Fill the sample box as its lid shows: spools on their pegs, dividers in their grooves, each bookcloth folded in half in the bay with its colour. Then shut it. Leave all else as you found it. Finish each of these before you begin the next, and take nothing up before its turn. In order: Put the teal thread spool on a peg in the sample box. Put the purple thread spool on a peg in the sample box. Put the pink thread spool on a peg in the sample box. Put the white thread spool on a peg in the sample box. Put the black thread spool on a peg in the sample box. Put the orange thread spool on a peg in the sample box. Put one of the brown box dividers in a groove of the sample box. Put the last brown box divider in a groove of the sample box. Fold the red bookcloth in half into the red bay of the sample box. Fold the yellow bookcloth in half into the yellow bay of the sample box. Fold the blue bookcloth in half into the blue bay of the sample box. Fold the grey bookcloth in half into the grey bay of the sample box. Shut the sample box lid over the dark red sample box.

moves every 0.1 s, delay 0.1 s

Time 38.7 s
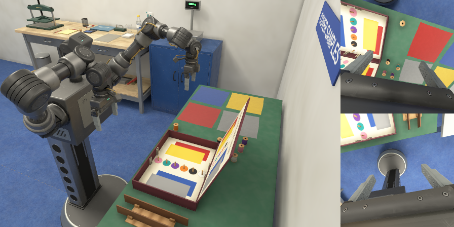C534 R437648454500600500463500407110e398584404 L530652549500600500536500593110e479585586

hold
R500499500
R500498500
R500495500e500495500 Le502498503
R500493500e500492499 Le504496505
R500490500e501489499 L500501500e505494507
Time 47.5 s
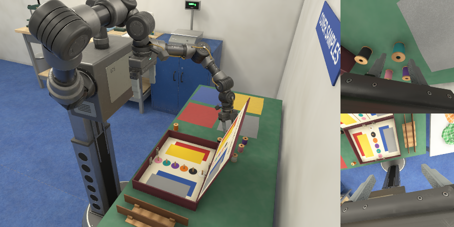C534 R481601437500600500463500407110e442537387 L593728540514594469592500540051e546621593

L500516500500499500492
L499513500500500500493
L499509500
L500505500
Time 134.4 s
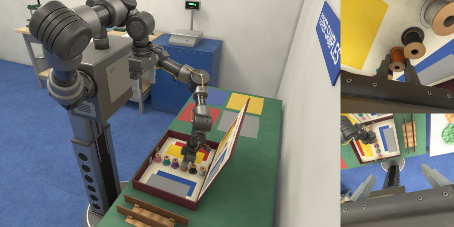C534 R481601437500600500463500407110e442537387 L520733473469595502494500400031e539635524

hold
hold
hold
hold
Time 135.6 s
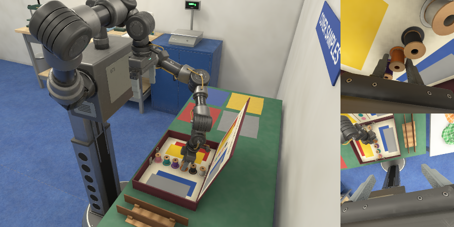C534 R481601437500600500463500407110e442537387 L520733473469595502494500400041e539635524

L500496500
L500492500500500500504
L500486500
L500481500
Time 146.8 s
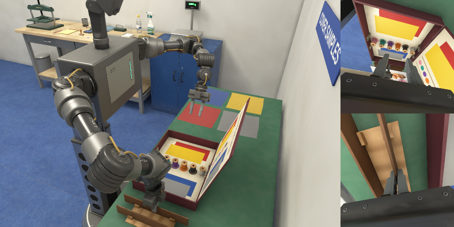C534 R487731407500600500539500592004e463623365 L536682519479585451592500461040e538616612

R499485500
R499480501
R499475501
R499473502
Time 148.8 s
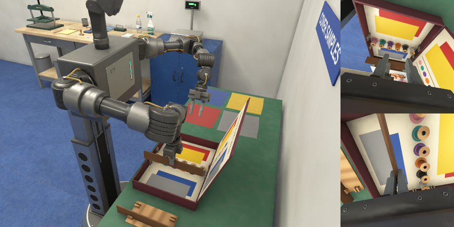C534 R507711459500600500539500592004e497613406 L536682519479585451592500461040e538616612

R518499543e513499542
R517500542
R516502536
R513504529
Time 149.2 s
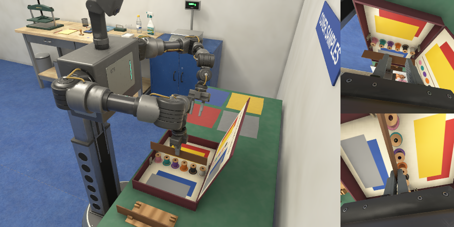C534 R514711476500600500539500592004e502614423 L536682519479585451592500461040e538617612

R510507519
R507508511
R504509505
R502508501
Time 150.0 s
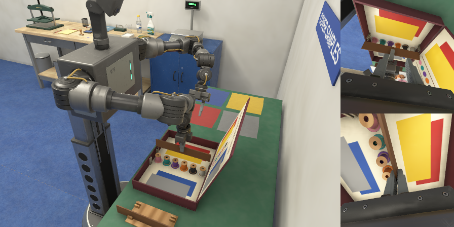C534 R519716485500600500539500592004e504618434 L536682519479585451592500461040e538616612

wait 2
R500500499
R501501499
R502502499500501500500
R501503499
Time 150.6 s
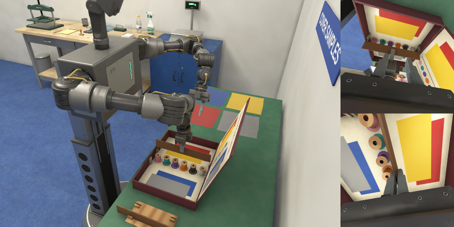C534 R519716485500600500539500592004e504618434 L536682519479585451592500461040e538616612

R501505499
R500506499500500499500
R500506500
R500505500
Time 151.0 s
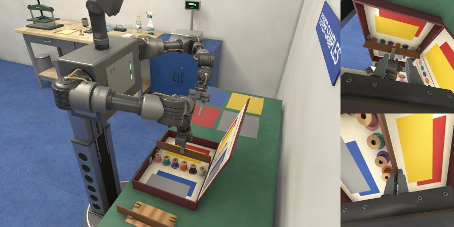C534 R520719484501600500539500592004e503620434 L536682519479585451592500461040e538616612

R500505500
R500506500
R499506500
R499506500
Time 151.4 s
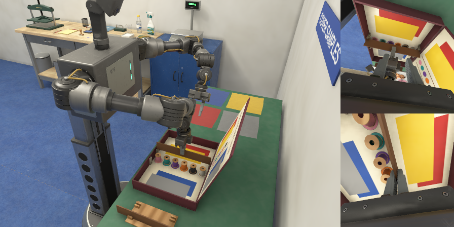C534 R520721485501600500539500592004e503622434 L536682519479585451592500461040e538616612

R500506500
R500506500
R500506500
R500506500
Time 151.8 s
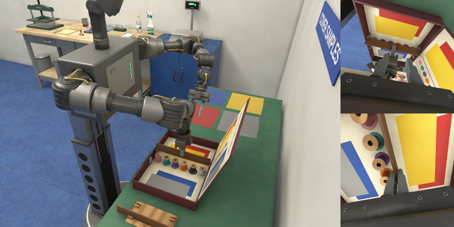C534 R520723484501600500539500592004e503623435 L536682519479585451592500461040e538616612

R500506500
R500506500
R499506500
R499505500
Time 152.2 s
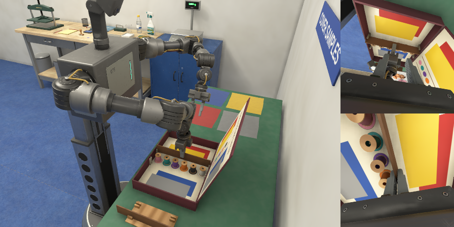C534 R520726485501600500539500592004e503625435 L536682519479585451592500461040e538616612

R500505500
R500506500
R500506500
R500506500
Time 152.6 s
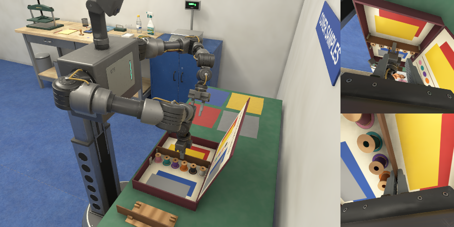C534 R520728485501600500539500592004e502627435 L536682519479585451592500461040e538616612

R500506500
R499506500
R500505500
R500504500
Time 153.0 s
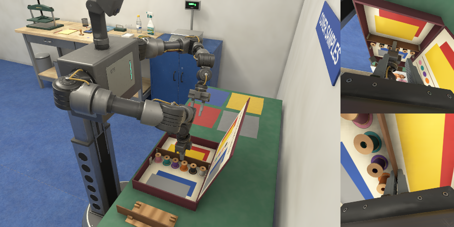C534 R520731485501600500539500592004e502629436 L536682519479585451592500461040e538616612

R500503500
hold
R500500500
hold
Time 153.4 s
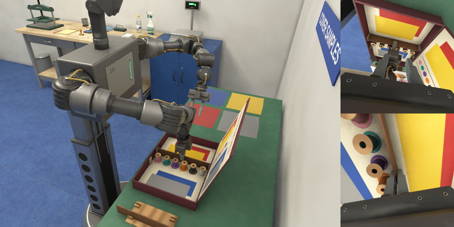C534 R520731485501600500539500592004e502629436 L536682519479585451592500461040e538616612

hold
hold
hold
hold
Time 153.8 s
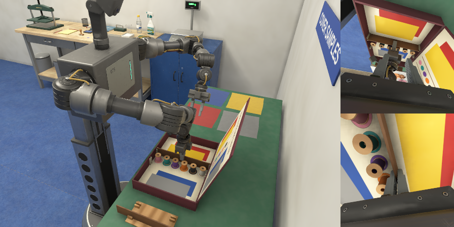C534 R520731485501600500539500592004e502629436 L536682519479585451592500461040e538617612

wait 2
R499500500500500500510
R499500500500500500504
R499500500500500500507
R500500499
R500498499
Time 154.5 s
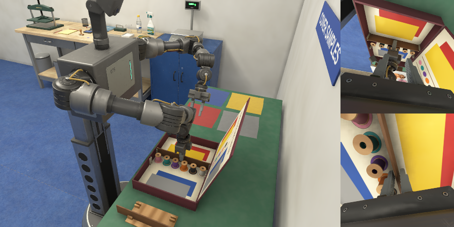C534 R519731485501600500539500592013e502629436 L536682519479585451592500461040e538616612

R500495500500500500503
R500489500
R500483500
R500479500
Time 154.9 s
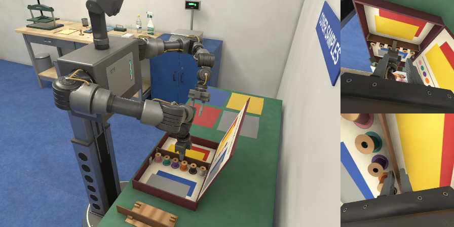C534 R519729484501600500539500592015e502628436 L536682519479585451592500461040e538616612

R500477500
R500480500
R500486499
R500492499
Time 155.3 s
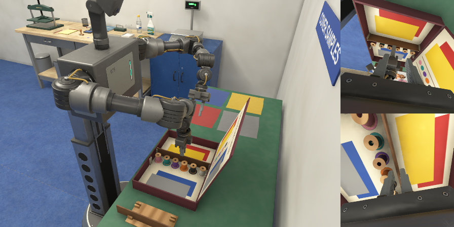C534 R520721485501600500539500592015e503622434 L536682519479585451592500461040e538616612

hold
hold
hold
R498499497
R496498492500500500503
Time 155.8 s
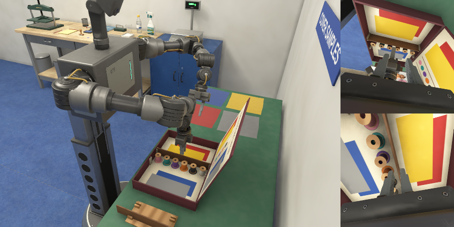C534 R520719484501600500539500592015e503621433 L536682519479585451592500461040e538616612

R494496484
R491495477
R487494468
R484495462500500500503
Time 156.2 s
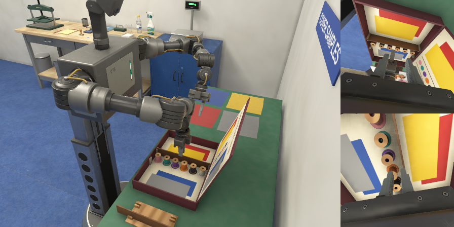C534 R517717479501600500539500592018e503620427 L536682519479585451592500461040e538616612

R482496457
R481497457e487493457
R480498456e485493458
R480499457e483495460
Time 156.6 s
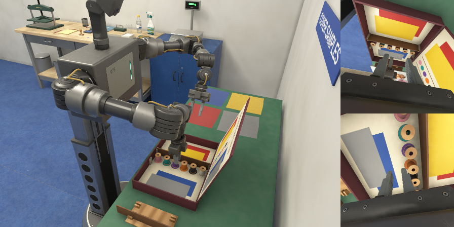C534 R511716463501600500539500592021e499618411 L536682519479585451592500461040e538617612

R480500456e480496459
R480500456500500501503e478496460
R481499456e475495459
R481500457500500500504e473497461
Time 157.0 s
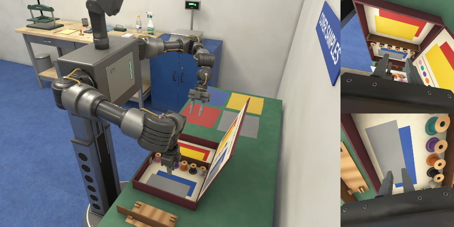C534 R503715445501600500539500592021e491615394 L536682519479585451592500461040e538616612

R481500456e471496463
R480500456
R480499456
R480499456
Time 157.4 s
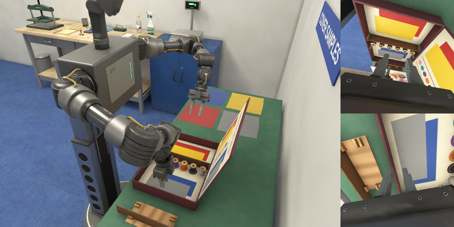C534 R495715428501600500539500592025e479614378 L536682519479585451592500461040e538616612

R480500457500500501503
R481501458
R482502461e465497477
R485504465e468497480
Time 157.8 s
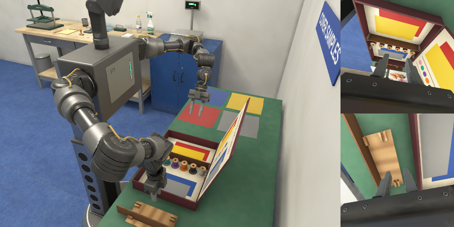C534 R487715410500600500539500592028e464613365 L536682519479585451592500461040e538616612

R487507471e474499485
R490509476
R493509481
R495509487
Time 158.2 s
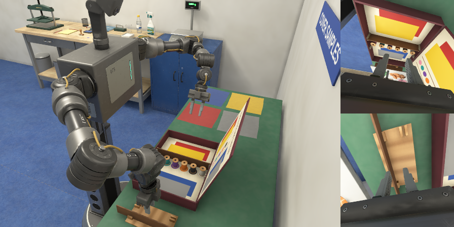C534 R482718398500600500539500592028e453612358 L536682519479585451592500461040e538616612

R497507492
R498504495
R499501498
hold
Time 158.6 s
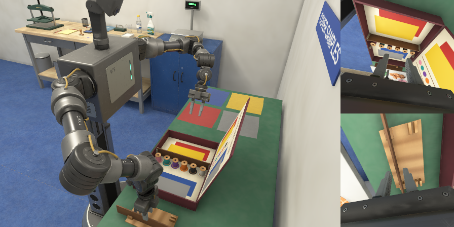C534 R481721394500600500539500592028e449614357 L536682519479585451592500461040e538616612

hold
R500500500
hold
R500501500
R500503500
R500507500500500500497
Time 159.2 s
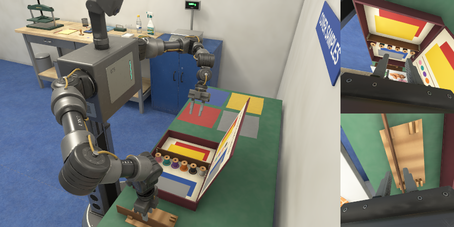C534 R480721394500600500539500592028e449614357 L536682519479585451592500461040e538616612

R501512500e496514499
R501515500e496518500
R500517499
R500516499499500499495
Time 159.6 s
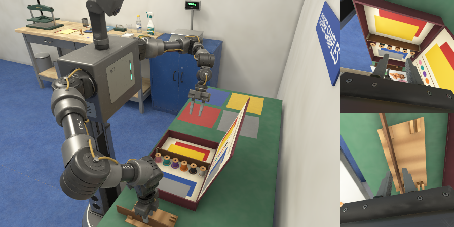C534 R481726394500600500539500592025e448619357 L536682519479585451592500461040e538616612

R500514500
R501510500500500500494
R500506500
hold
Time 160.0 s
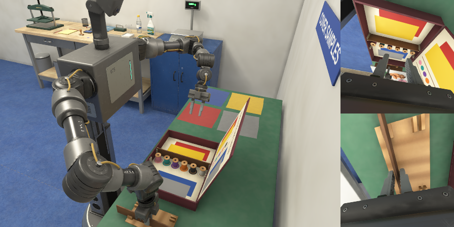C534 R481731393500600500539500592014e449623358 L536682519479585451592500461040e538616612

hold
R500500500500500499495
hold
hold
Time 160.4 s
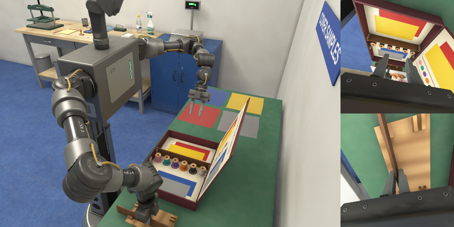C534 R481731394500600500539500592008e449623358 L536682519479585451592500461040e538616612

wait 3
R500500500500500500503
R500500500500500500503
R500500500500500500503
R500499500500500500496
hold
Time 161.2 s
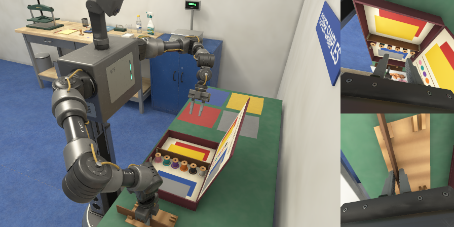C534 R481731394501600500539500592011e449623358 L536682519479585451592500461040e538616612

hold
hold
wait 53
R500499500
R500496500
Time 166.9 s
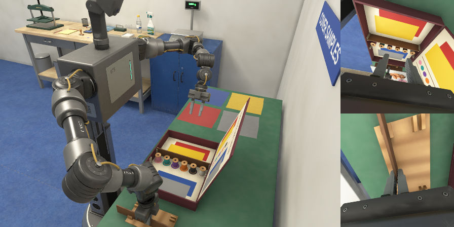C534 R481731394501600500539500592005e449623358 L536682519479585451592500461040e538616612

R500493500
R500489500500500501500
R499484501
R499479501
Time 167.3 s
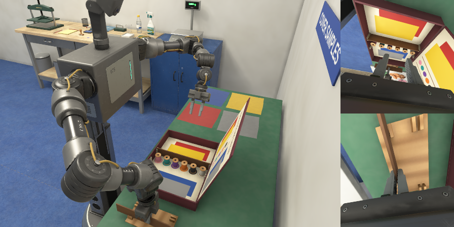C534 R481728393500600500539500592005e448622357 L536682519479585451592500461040e538616612

R499475501
R500473502
R502473507
R504477514
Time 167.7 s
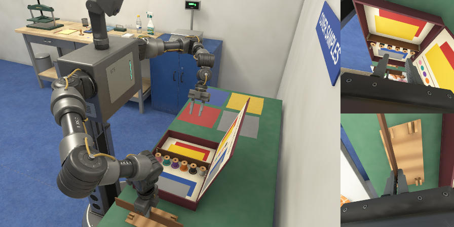C534 R481718394500600500539500592005e447616356 L536682519479585451592500461040e538616612

R508482523e522488510
R512488530
R516494537
R518497542
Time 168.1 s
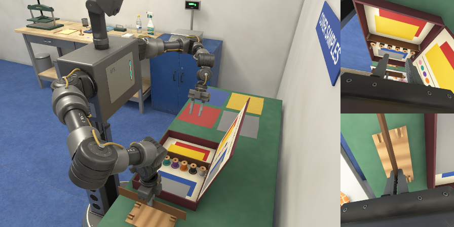C534 R484712404500600500539500592005e454611359 L536682519479585451592500461040e538616612

R519499545
R519500545
R519500545e541503536
R518500545e538502537
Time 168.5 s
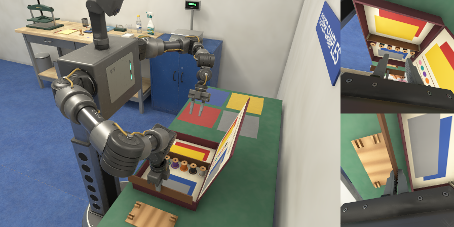C534 R492711421500600500539500592005e471613370 L536682519479585451592500461040e538616612

R519500545e535502537
R518500545
R519500544
R519499544
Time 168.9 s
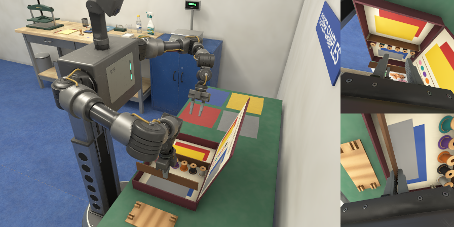C534 R499712440500600500539500592005e485614386 L536682519479585451592500461040e538617612

R519500545
R518500544
R516501539
R514503532500500499500
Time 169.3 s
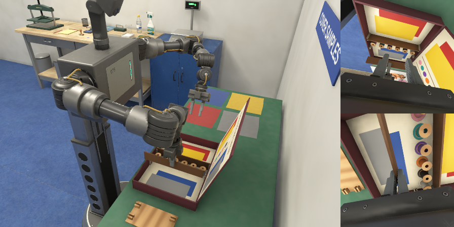C534 R507712457499600500539500592005e495616402 L536682519479585451592500461040e538617612

R512506523
R509508516
R506508508
R503508503
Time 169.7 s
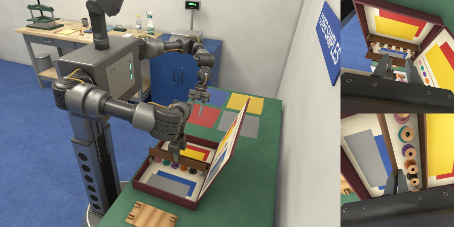C534 R511714466500600500539500592005e499619413 L536682519479585451592500461040e538617612

R502506499
R501504499
hold
hold
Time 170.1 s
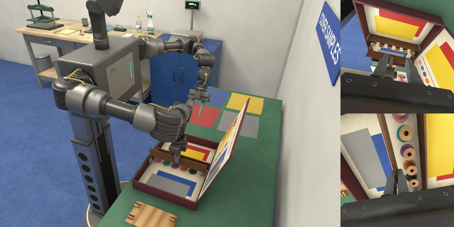C534 R512716466500600500539500592005e499621414 L536682519479585451592500461040e538617612

hold
R499500500
R499501500
R499502499e500499500
R499504499e500499500
R500505500500499500500
R500506501
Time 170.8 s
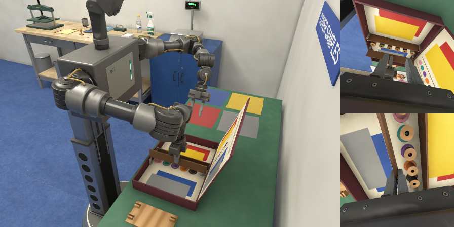C534 R512717466500600500539500592005e499621414 L536682519479585451592500461040e538616612

R500506500
R499506500
R499506500
R499506500
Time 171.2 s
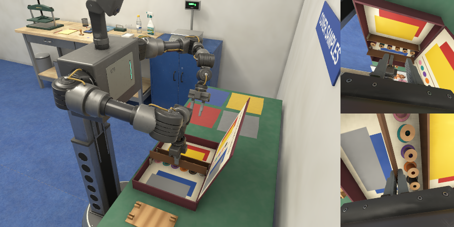C534 R512720466500600500539500592005e499622414 L536682519479585451592500461040e538616612

R500506500
R500506500
R500506500
R500506500
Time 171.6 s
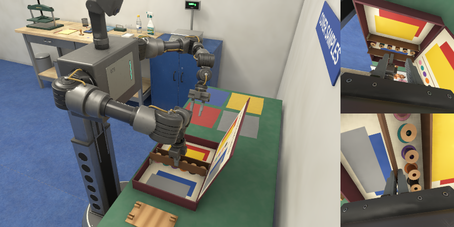C534 R512722466500600500539500592005e499624415 L536682519479585451592500461040e538616612

R500506500
R500506500
R500505500
R500505500
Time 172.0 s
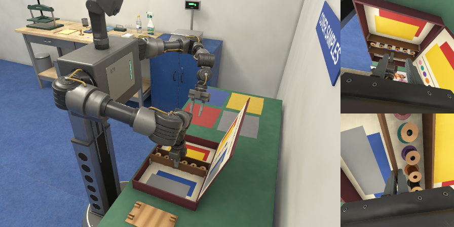C534 R512725466500600500539500592005e498626415 L536682519479585451592500461040e538616612

R499506500
R499506500
R500506500
R500506500
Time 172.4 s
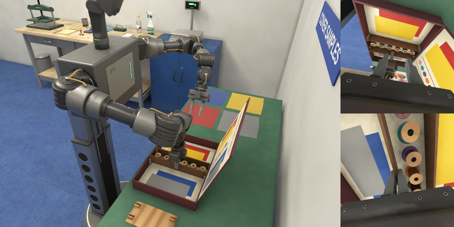C534 R512727466500600500539500592005e498628415 L536682519479585451592500461040e538616612

R500506500
R500506501
R500506500
R500506500
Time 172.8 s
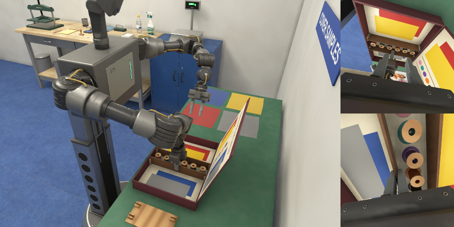C534 R512730466500600500539500592005e498630416 L536682519479585451592500461040e538616612

R500505500
R500504500
R500500500500500500490
hold
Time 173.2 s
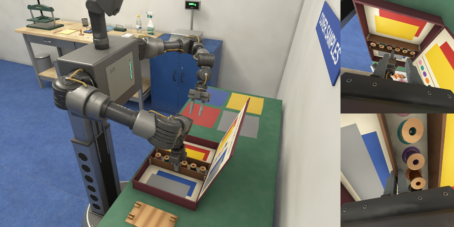C534 R512731466500600500539500592005e498631416 L536682519479585451592500461040e538616612

hold
hold
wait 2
R499499500500500500508
hold
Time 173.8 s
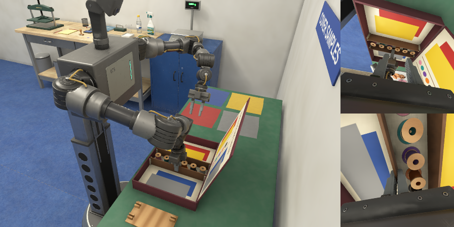C534 R512731466500600500539500592004e498631416 L536682519479585451592500461040e538616612

R500500500500500500510
R500500500500500500505
hold
R500498500
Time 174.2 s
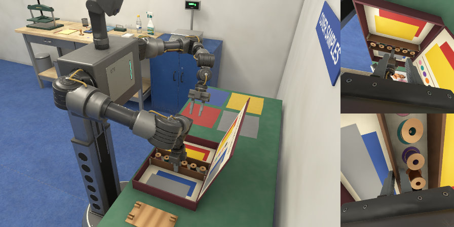C534 R512731466500600500539500592014e498631416 L536682519479585451592500461040e538616612

R500495500500500500507
R500488500
R500481500
R500477500
